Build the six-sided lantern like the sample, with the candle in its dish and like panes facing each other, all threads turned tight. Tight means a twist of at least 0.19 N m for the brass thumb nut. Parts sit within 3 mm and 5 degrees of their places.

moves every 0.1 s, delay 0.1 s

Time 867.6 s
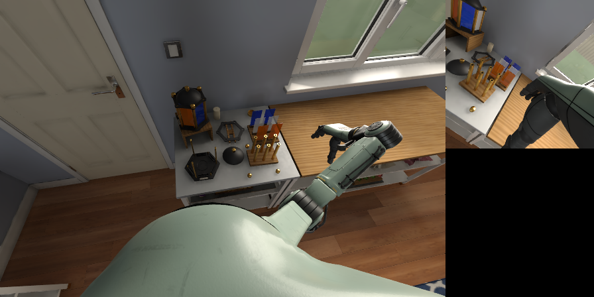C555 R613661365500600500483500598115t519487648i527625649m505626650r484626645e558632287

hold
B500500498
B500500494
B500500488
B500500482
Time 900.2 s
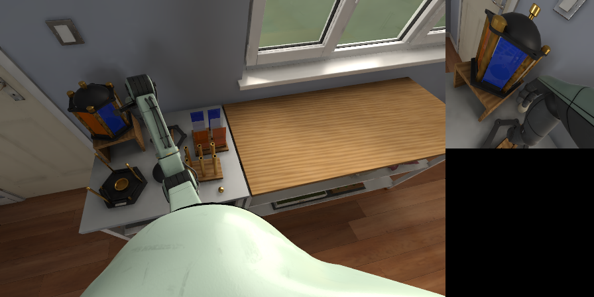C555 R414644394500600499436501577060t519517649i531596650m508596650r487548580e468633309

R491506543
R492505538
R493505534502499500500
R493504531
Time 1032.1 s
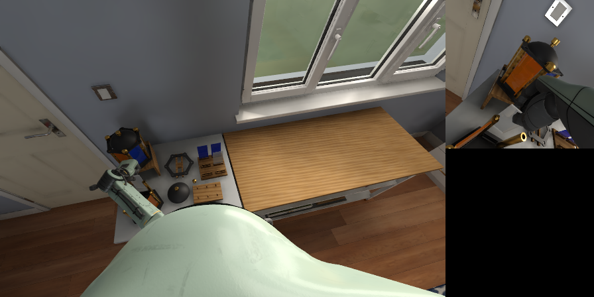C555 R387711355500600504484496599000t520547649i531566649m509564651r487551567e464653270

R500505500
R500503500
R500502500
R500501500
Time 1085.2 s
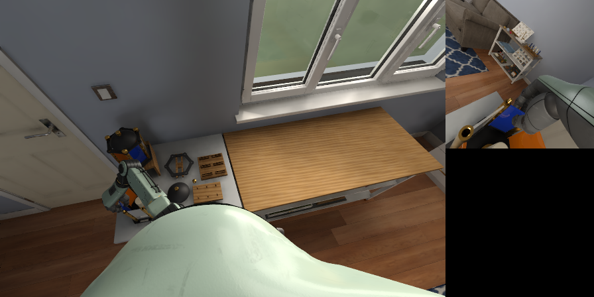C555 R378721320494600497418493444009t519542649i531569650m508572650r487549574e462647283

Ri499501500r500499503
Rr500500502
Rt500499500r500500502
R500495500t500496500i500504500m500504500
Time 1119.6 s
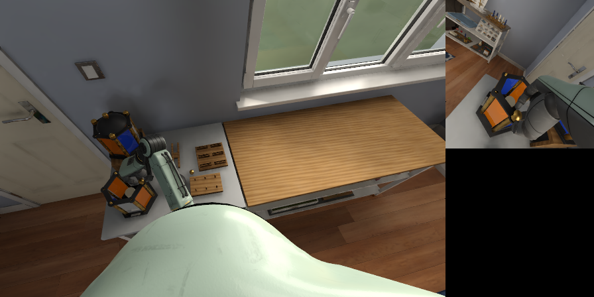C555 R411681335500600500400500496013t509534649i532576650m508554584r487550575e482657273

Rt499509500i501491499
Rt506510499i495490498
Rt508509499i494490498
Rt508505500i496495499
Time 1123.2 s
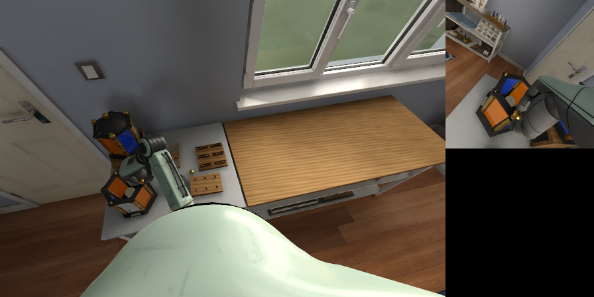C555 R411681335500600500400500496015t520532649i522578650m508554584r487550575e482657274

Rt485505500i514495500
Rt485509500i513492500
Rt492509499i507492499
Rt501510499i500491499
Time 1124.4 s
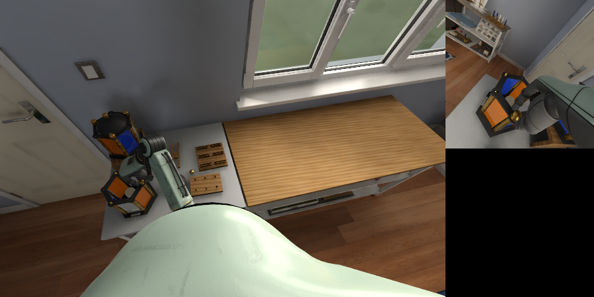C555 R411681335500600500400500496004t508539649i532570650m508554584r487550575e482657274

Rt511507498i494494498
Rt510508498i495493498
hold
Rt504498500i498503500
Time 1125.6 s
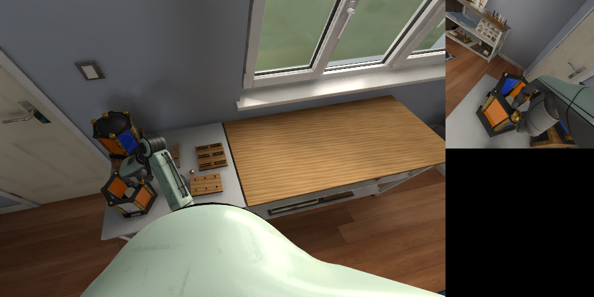C555 R411681335500600500400500496007t503538649i538572650m508554584r487550575e482657273

Rt508509499i494490498
Rt508505500i495494499
Rt508504500
Rt509504500i496496498
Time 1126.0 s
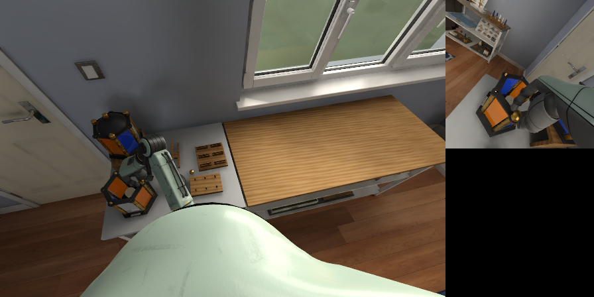C555 R411681335500600500400500496000t505542649i535567650m508554584r487550575e482657274

Rt510504499i495496497
Rt511504498i493497497
Rt512505498i493496497
Rt512506498i493495498
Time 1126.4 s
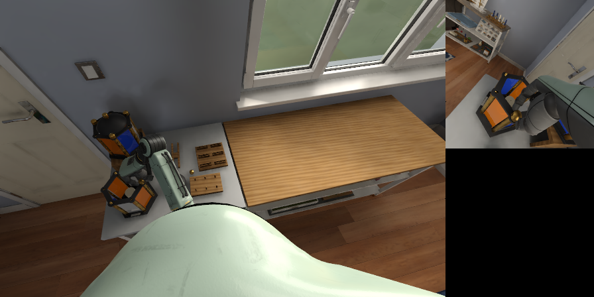C555 R411681335500600500400500496005t509538649i531571650m508554584r487550575e482657273

Rt511508498i495493498
Ri496493498
Rt504499500i497502500
Rt502496500i499504500
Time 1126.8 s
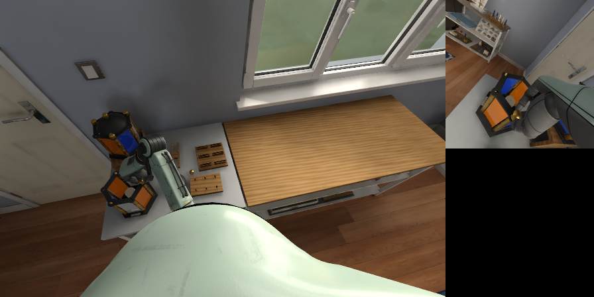C555 R411681335500600500400500496009t518536649i522574650m508554584r487550575e482657273

Rt501495500i501505500
Rt496497500i505503500
Rt489501500i511499500
Rt484507500i514494500
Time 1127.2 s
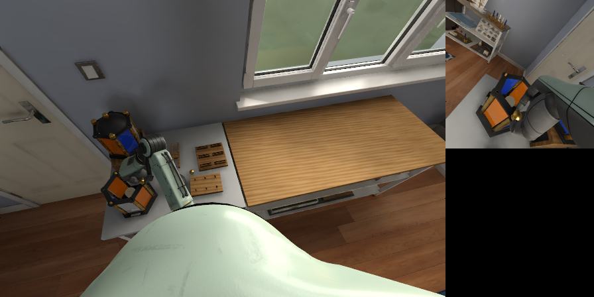C555 R411681335500600500400500496016t519531649i523579650m508554584r487550575e482657274

Rt486509500i513492500
Rt494509499i506492499
Rt503509499i499491498
Rt507510499i494490498
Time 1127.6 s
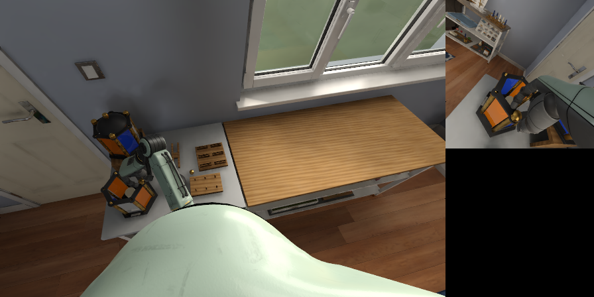C555 R411681335500600500400500496005t502539649i538571650m508554584r487550575e482657274

Rt509506500
Ri496495499
Rt509505499i496496498
Rt510504499i495496498
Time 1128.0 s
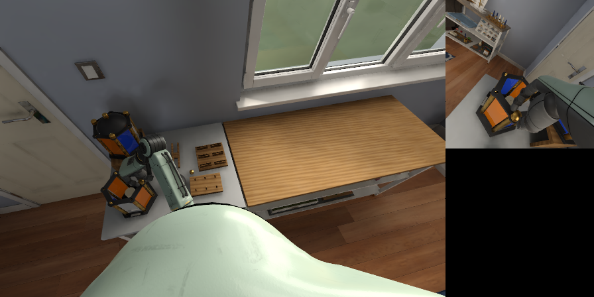C555 R411681335500600500400500496000t505541649i535567650m508554584r487550575e482657274

Rt511504499i494497498
Rt511505499i493496498
Rt512506498i493495497
Rt511508498i494494498
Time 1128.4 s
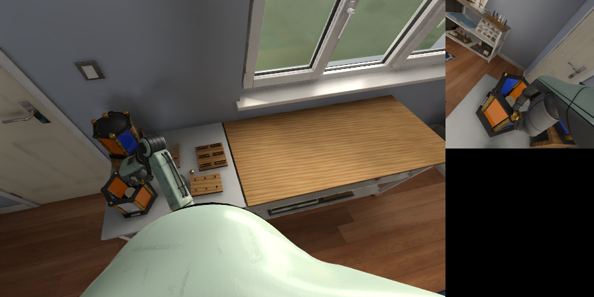C555 R411681335500600500400500496006t510537649i529571650m508554584r487550575e482657274

Rt510509498i495493498
Rt505500500i497501500
Rt503497500i499503500
Rt502495499i500505499
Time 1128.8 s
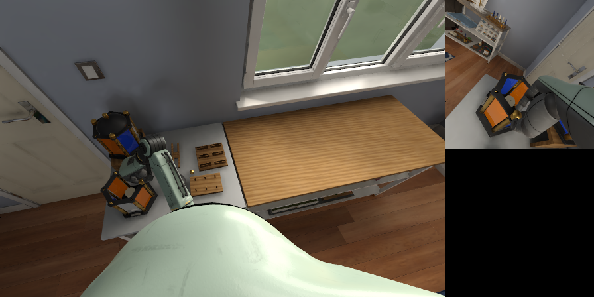C555 R411681335500600500400500496010t519535649i521574651m508554584r487550575e482657273

Rt498497499i502504499
Rt491500500i508501500
Rt485505500i513496500
Rt484508500i514492500
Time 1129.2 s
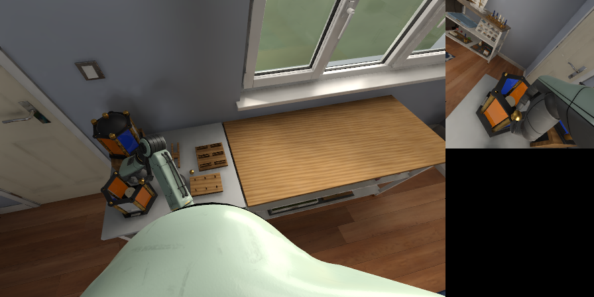C555 R411681335500600500400500496016t517531649i524579650m508554584r487550575e482657274

Rt491509500i509492500
Rt499509500i502492500
Rt506510499i496491498
Rt508509499i494490498
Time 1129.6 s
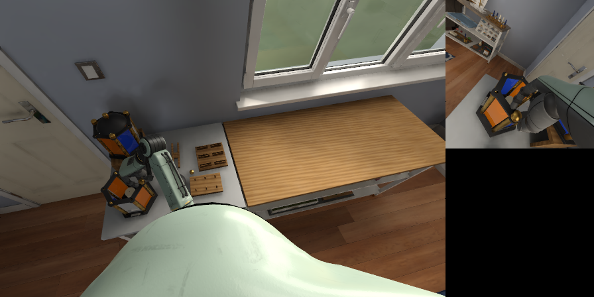C555 R411681335500600500400500496003t503540649i538570650m508554584r487550575e482657274

Rt508505500i495495499
Rt508504500
Rt509504499i495496498
Rt510504498i495496497
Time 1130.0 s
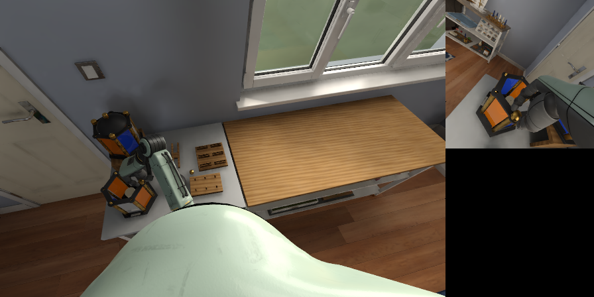C555 R411681335500600500400500496001t505541649i534568651m508554584r487550575e482657274

Rt512505498i494496497
R500500500t512506498i494496497
Rt512507498i494495498
Rt511508498i495494498
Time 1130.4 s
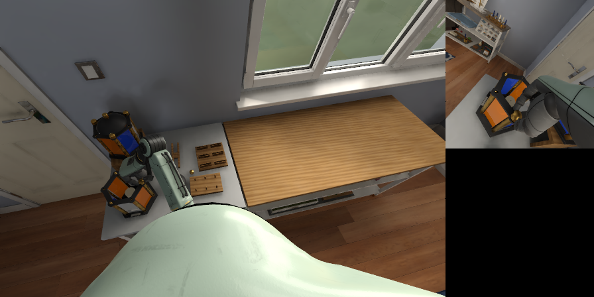C555 R411681335500600500400500496007t512537649i528572650m508554584r487550575e482657273

Ri496493498
Rt504498500i497502500
Rt502496500i499505500
Rt500496500i501505500
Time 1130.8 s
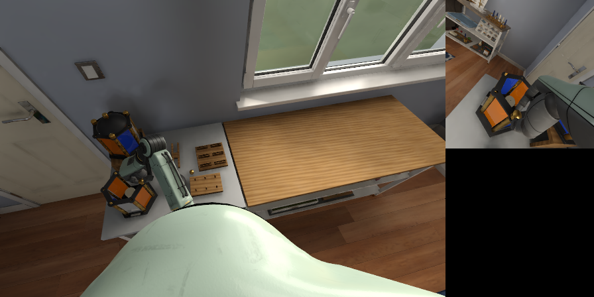C555 R411681335500600500400500496010t519535649i521574650m508554584r487550575e482657273

Rt494498500i506503500
Rt488502500i512498500
Rt484507500i515493500
Rt487509500i511491500
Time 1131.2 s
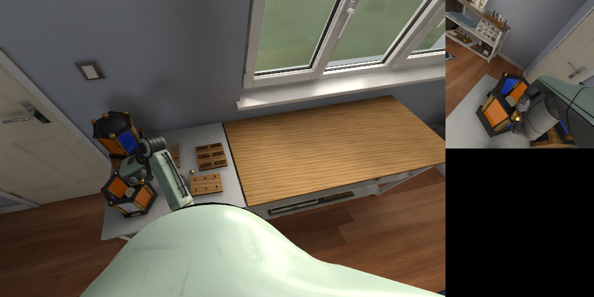C555 R411681335500600500400500496016t514531649i527578650m508554584r487550575e482657274

Rt495509499i504492499
Rt503510499i497491498
Rt508510499i494490498
Rt509506500i495494499
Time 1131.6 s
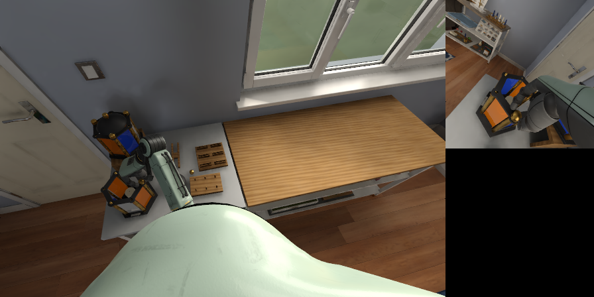C555 R411681335500600500400500496000t504542649i536567649m508554584r487550575e482657274

Rt508505500
Rt509504499i496496498
Rt510504499i495496498
Rt511504499i494497498
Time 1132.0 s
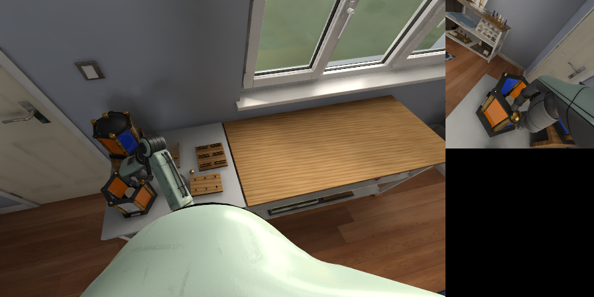C555 R411681336500600500400500496001t506541649i534568650m508554584r487550575e482657274

Rt512505498i494496497
Rt512506498i493495497
Rt512507498i494494498
Ri495493498
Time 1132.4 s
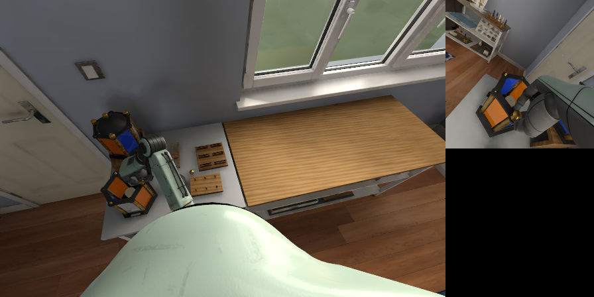C555 R411681335500600500400500496008t513536649i527572650m508554584r487550575e482657273

Rt505500500i497501500
Rt502497500i499504500
Rt501496500i500505500
Rt497497500i504503500
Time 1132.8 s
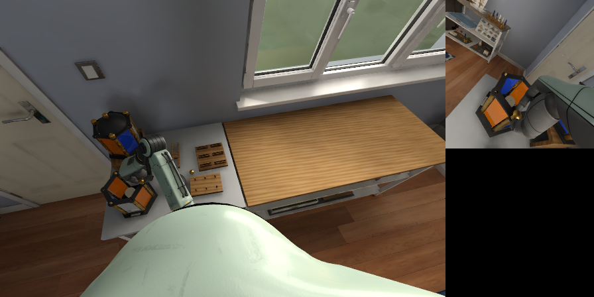C555 R411681335500600500400500496012t519534649i521576650m508554584r487550575e482657273

Rt491501500i510500500
Rt485505500i514495500
Rt485509500i514492500
Rt492509499i507492499
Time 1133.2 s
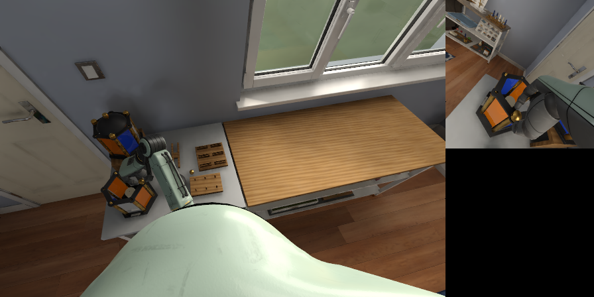C555 R411681335500600500400500496014t511533649i531577651m508554584r487550575e482657273

Rt501509499i500491499
Rt507510499i495491498
Rt508509499i495491498
Rt508505500i496495499
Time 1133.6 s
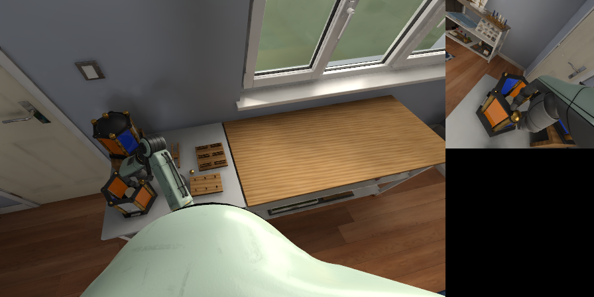C555 R411681336500600500400500496000t504542649i536567650m508554584r487550575e482657274

Rt509504499i496496498
Rt510504499i495496498
Rt511504499i494497498
Rt511505499i493496498
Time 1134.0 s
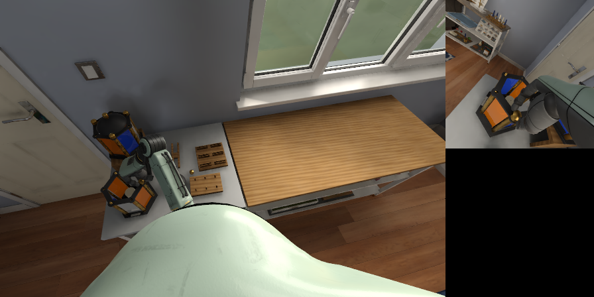C555 R411681335500600500400500496003t507539649i533569650m508554584r487550575e482657273

Rt512506498i493496497
Rt511507498i493494498
Rt510508498
Rt508509498i497493498
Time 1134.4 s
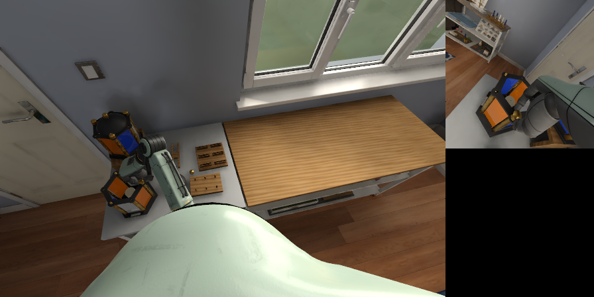C555 R411681335500600500400500496009t514536649i525573650m508554584r487550575e482657273

Rt504498499i499503499
Rt502496499i499505499
Rt500496500i502505500
Rt493499500i507502500
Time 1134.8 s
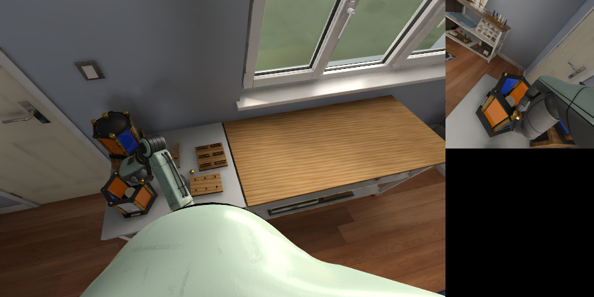C555 R411681335500600500400500496013t520533649i521576650m508554584r487550575e482657273

Rt487503500i513497500
Rt484508500i515493500
Rt489509500i510492500
Rt497509500i503491500
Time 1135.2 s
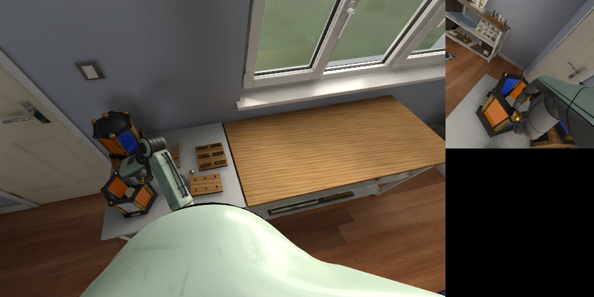C555 R411681335500600500400500496012t507534649i534576650m508554584r487550575e482657273

Rt505510499i496490498
Rt508510499i494490498
Rt508506500i495494499
Rt508504500i496496499
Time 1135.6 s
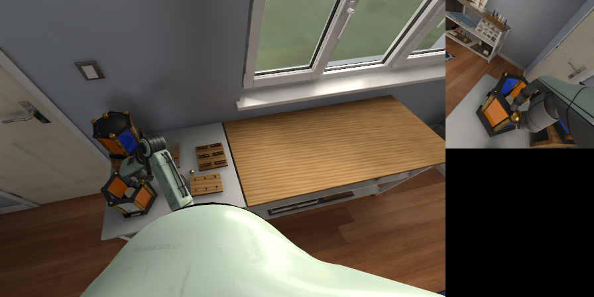C555 R411681335500600500400500496000t505542649i535567650m508554584r487550575e482657273

Rt509504500i495496498
Rt510504499i495497497
Rt511505498i494496497
Rt512505498i494496498
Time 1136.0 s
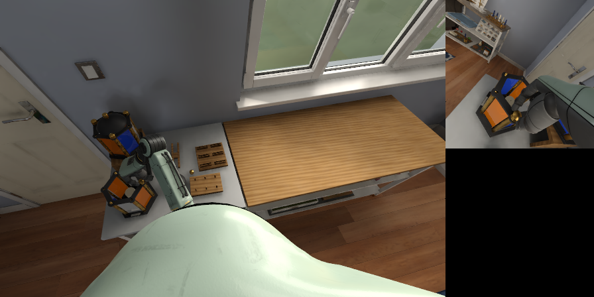C555 R411681335500600500400500496003t508539649i532569650m508554584r487550575e482657274

Rt511506498i493495498
Rt511508498i494494498
hold
Rt504499500i497502500
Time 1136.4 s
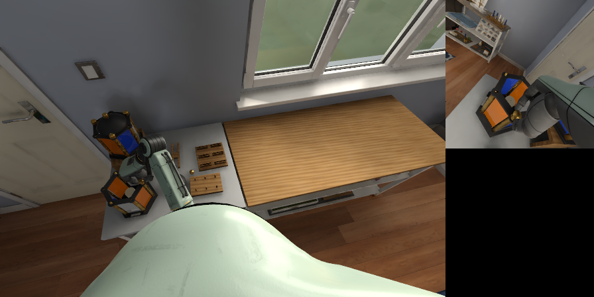C555 R411681335500600500400500496009t516535649i524573650m508554584r487550575e482657273

Rt502496500i499505500
Ri500505500
Rt496498500i505503500
Rt489502500i511499500
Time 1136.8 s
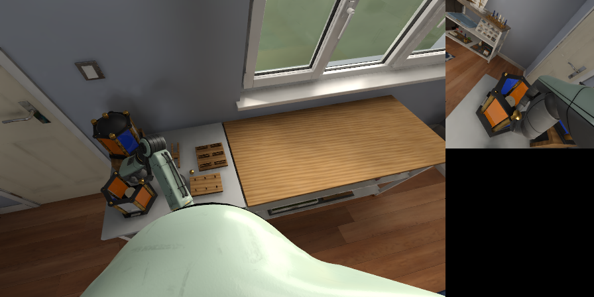C555 R411681335500600500400500496015t519532649i522578650m508554584r487550575e482657274

Rt484506500i514494500
Rt486508499i513492499
Rt494509499i506492499
Rt502509499i499491499
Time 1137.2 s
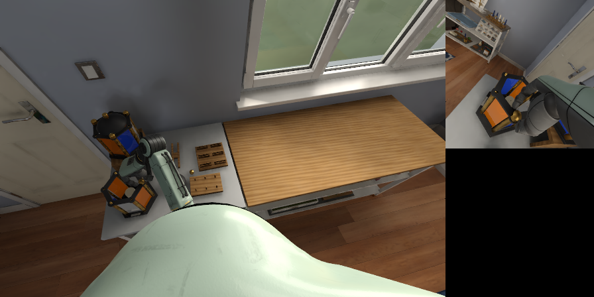C555 R411681335500600500400500496009t504536649i536573650m508554584r487550575e482657273

Rt507510499i494490498
Rt509506500
Ri496495499
Rt509504500i496496499
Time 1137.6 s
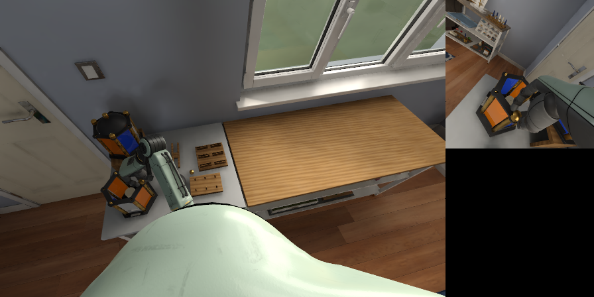C555 R411681335500600500400500496000t505542649i535567650m508554584r487550575e482657273

Rt510504499i495496498
R500501500t511504498i494496497
Rt511505498i493496497
Rt512506498i493495497
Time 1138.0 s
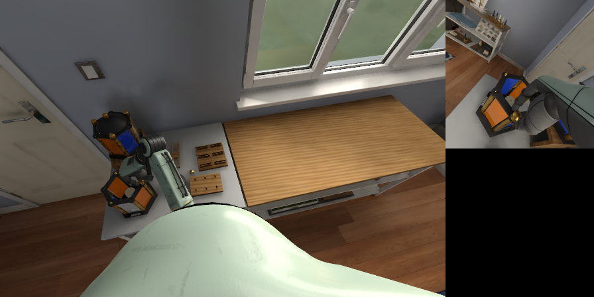C555 R411681336500600500400500496004t508539649i532570650m508554584r487550575e482657274

Rt511507498i494494498
Rt510508498i495493498
Rt505500500i496501500
Rt503497500i498504500
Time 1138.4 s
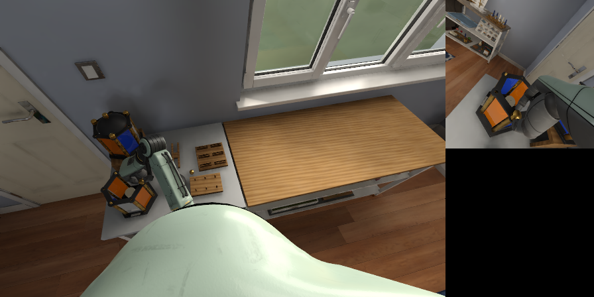C555 R411681336500600500400500496009t517535649i523574650m508554584r487550575e482657273

Rt501496500i500505500
Rt498497500i503504500
Rt492500500i509501500
Rt486504500i514496500
